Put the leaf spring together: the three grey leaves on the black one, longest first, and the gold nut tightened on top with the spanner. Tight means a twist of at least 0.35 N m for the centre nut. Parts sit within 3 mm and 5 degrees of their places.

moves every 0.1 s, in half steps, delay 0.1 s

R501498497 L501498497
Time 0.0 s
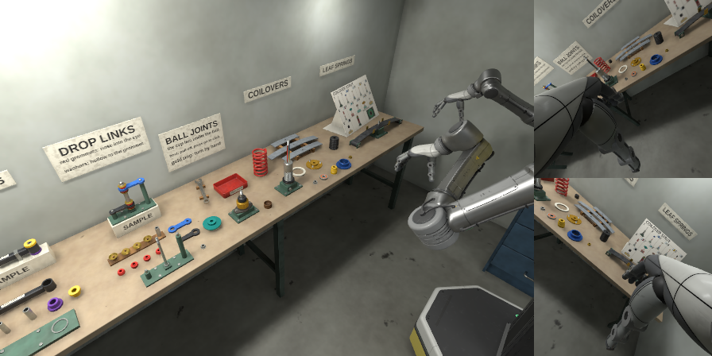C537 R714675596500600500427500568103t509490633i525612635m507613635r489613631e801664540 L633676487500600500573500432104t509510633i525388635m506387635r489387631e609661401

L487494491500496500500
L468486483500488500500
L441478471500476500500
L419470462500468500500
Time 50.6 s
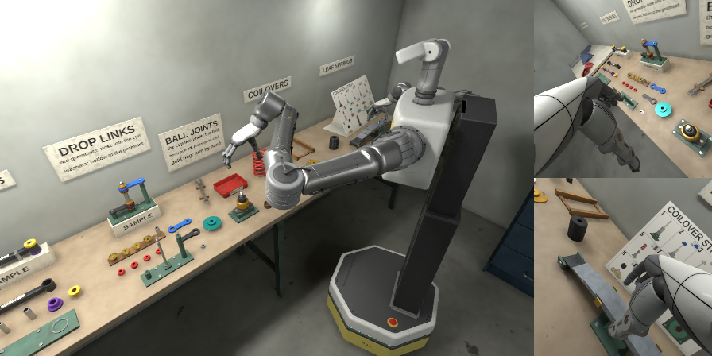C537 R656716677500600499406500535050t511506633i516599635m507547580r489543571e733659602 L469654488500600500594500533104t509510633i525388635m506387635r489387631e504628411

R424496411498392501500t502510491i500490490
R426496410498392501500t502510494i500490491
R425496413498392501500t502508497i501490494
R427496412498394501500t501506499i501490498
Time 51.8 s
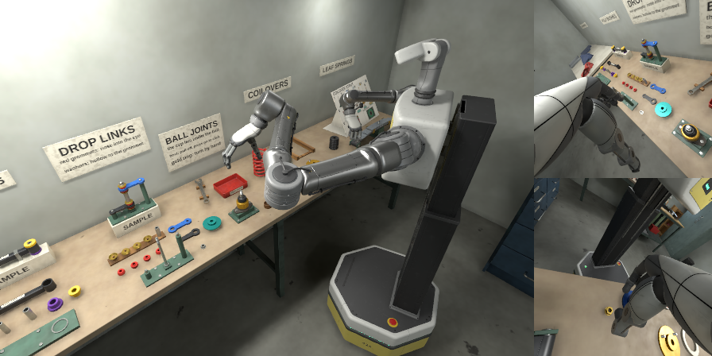C537 R611722626500600500526500404019t516525622i517574624m507547580r489544571e685664638 L469654488500600500594500533104t509510633i525388635m506387635r489387631e504628411

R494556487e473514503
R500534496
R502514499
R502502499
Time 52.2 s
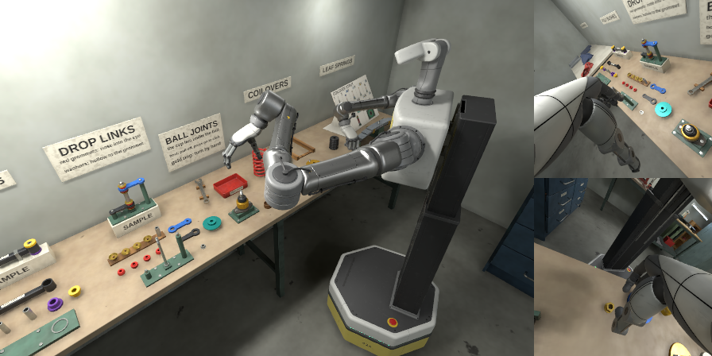C537 R608734622501600500539499408017t516527622i518574623m507547581r489543572e678668639 L469654488500600500594500533104t509510633i525388635m506387635r489387631e504628411

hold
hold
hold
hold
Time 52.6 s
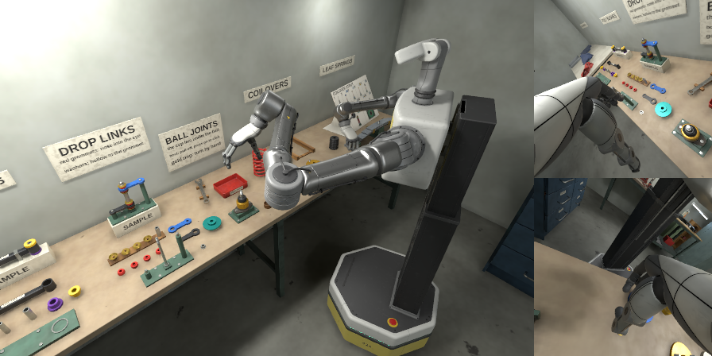C537 R608734622500600500539500408017t516527622i518574623m507547581r489543572e679668639 L469654488500600500594500533104t509510633i525388635m506387635r489387631e505628411

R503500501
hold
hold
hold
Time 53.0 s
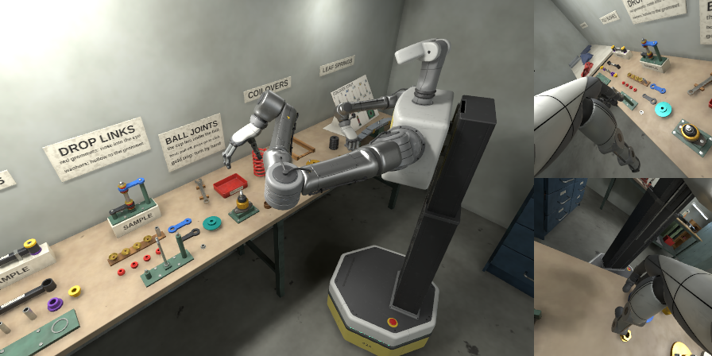C537 R608735623500600500539500408017t516527622i518574623m507547581r489543572e679668639 L469654488500600500594500533104t509510633i525388635m506387635r489387631e504628411

R493498500500480500500
R482498502500460500500e449502513
R471498502500446500500e425480527
R467498504500440500500e418464531
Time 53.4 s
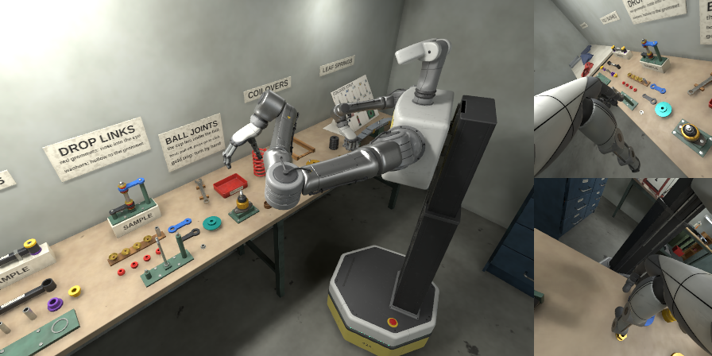C537 R606735623500600500555499416017t516527622i518574623m507547581r489543572e674668640 L469654488500600500594500533104t509510633i525388635m506387635r489387631e504628411

R467496504501436502500e416460528
R469496503501436502500e417460522
R469496503500436500500e419460518
R470498505500438500500e421460515
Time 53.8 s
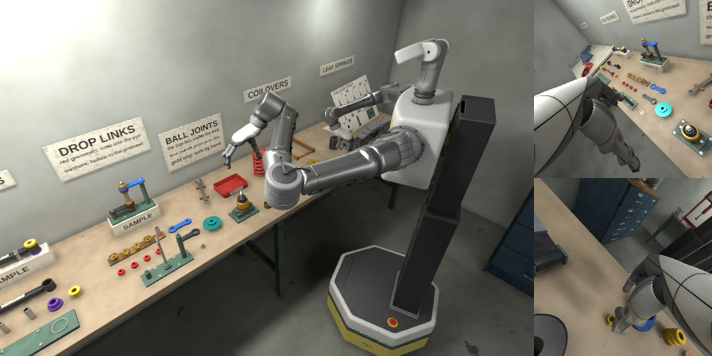C537 R599735624500600500586500449017t516527622i518574623m507547581r489543572e658660646 L469654488500600500594500533104t509510633i525388635m506387635r489387631e504628411

R473498503500446500500e437468509
R481498503501460502500e453476504
R491498501501478502500e472488501
R499498498
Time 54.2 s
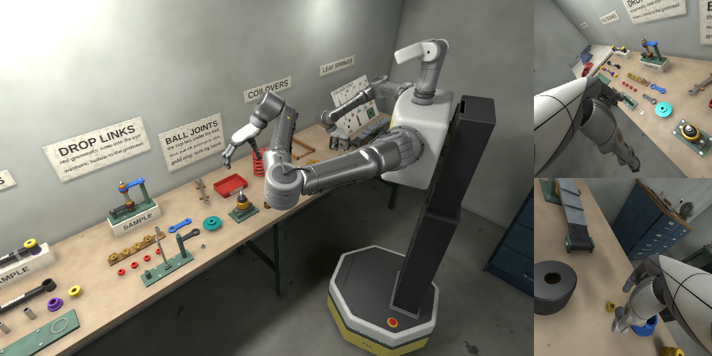C537 R593735625500600500598500482017t516527622i518574623m507547581r489543572e645653648 L469654488500600500594500533104t509510633i525388635m506387635r489387631e504628411

hold
R502498499500500500500
R502502499
R503518498
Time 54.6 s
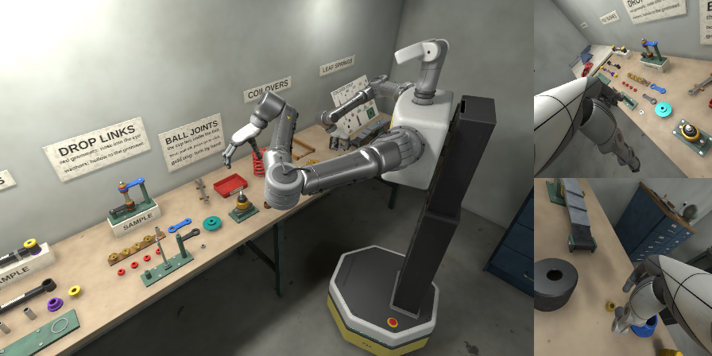C537 R593734625500600500599500484017t516527622i518574623m507547581r489543572e644652649 L469654488500600500594500533104t509510633i525388635m506387635r489387631e505628411

R503534498500502500500
R503544498
R503542498
R503532498
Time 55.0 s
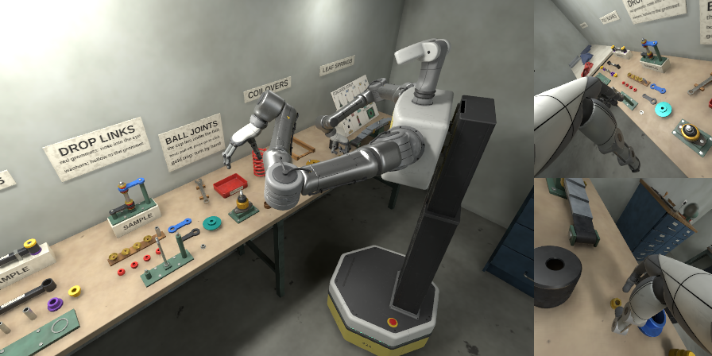C537 R594742625500600499599500483017t516527622i518574623m507547581r489543572e643656648 L469654488500600500594500533104t509510633i525388635m506387635r489387631e505628411

R502520499
R502508499
R502502499
Rt500502500i500499501
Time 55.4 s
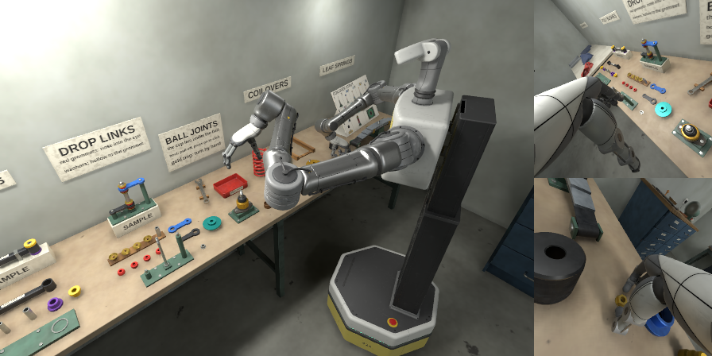C537 R594746625500600500599500483017t516527622i518574623m507547581r489543572e643659647 L469654488500600500594500533104t509510633i525388635m506387635r489387631e505628411

Rt501505500i500496501
hold
Rt501505500i500495500
Rt501505500i501495500
Rt501505500i501495500
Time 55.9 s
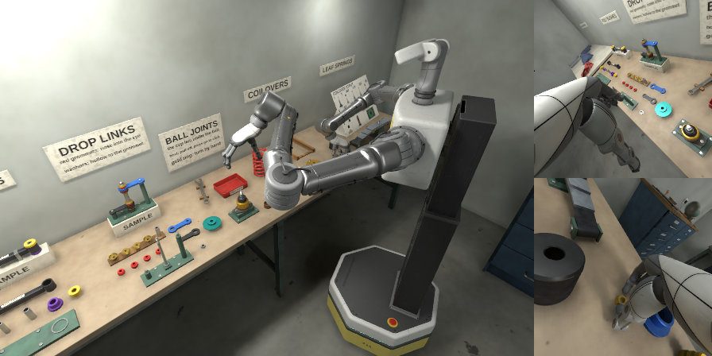C537 R594746625500600500599500483010t517532622i518571624m507547580r489543572e643659647 L469654488500600500594500533104t509510633i525388635m506387635r489387631e505628411

Rt501505500i501495500
Rt501505500i500496500
Rt500502499i500499499r500500499
Rt500506498i500495498m500500498r500500497
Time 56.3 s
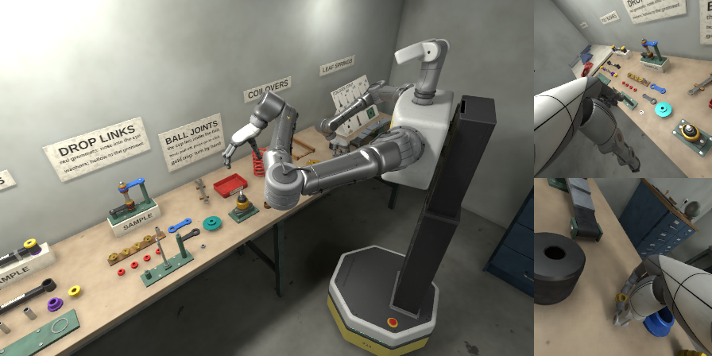C537 R594746625500600500599500483004t517537623i519567624m507547580r489543572e643659647 L469654488500600500594500533104t509510633i525388635m506387635r489387631e504628411

Rt501510496i502490496m500500496
Rt501511496i502489496r500500497
Rt501511496i502488496m500500497r500500497
Rt501512496m500500497r500500497
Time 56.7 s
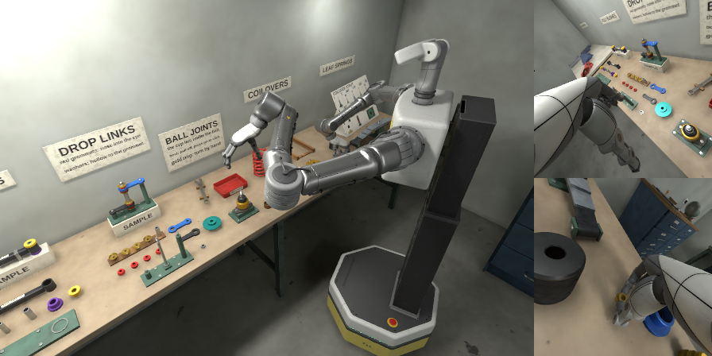C537 R594746625500600500599500483004t517537622i519567623m507547577r489543569e643659647 L469654488500600500594500533104t509510633i525388635m506387635r489387631e505628411

Rt501512496m500500497r500500497
Rt501512495m500500497r500501497
Rt501512495i502489495m500500497r500501497
Rt501512495m500500497r500501497
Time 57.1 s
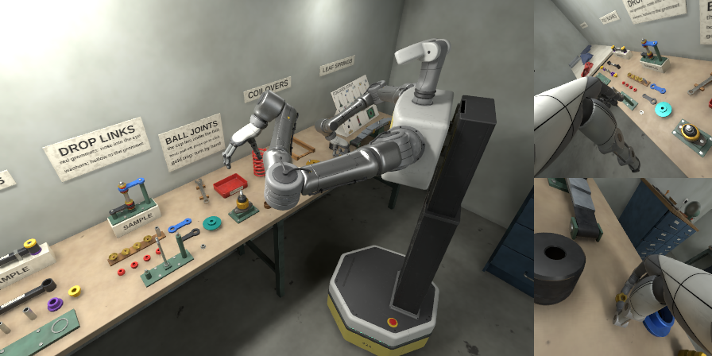C537 R594746625500600500599500483004t517537623i518567623m507547574r489544565e643659647 L469654488500600500594500533104t509510633i525388635m506387635r489387631e505628411

R502492499t501512496m500500497r500501497
R502482499t501512496m500500497
R500466500t501510496i502490496m500501497r500501498
R500452500t500506498i501494498r500501499
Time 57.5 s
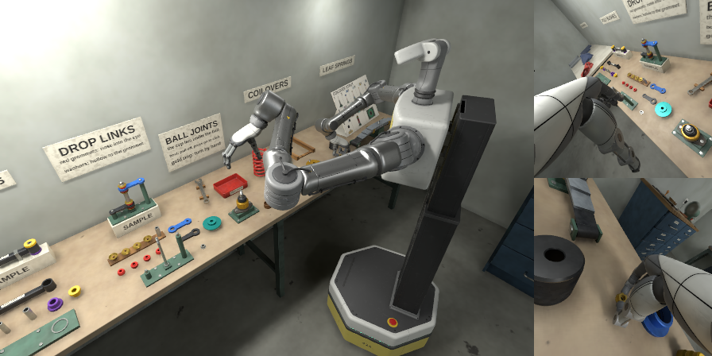C537 R594744625500600500599500483004t517537623i518567623m507547570r489545561e643658647 L469654488500600500594500533104t509510633i525388635m506387635r489387631e504628411

R503430501t500505498i501495498m500501499e499448513
R507412503500502500500t500506498r500501500e501426516
R521408518500508500500t500507497i501493497e519422514
R539418535499512498500t500508497i501492497
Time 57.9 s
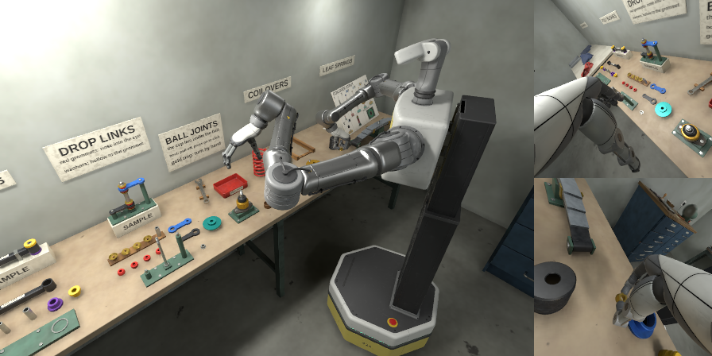C537 R594731625499600500598501483004t517537622i519567623m507548568r489546560e644648650 L469654488500600500594500533104t509510633i525388635m506387635r489387631e505628411

R561442554499518498500t500509496i501491496
R575468566499524498500t501511496i502490495
R582488573500528500500t501509496i502491496
R582496576500526500500t500506498i501494498
